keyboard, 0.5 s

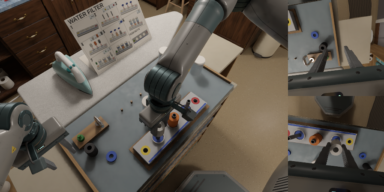R 33 590 254, 0 100 0, -71 0 -70, 40. L -273 561 147, 0 100 0, -71 0 -70, 58. Base. Camera 738, -3 83 55, 100 3 0

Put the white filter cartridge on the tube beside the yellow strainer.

R> a1 f43 w1 x6
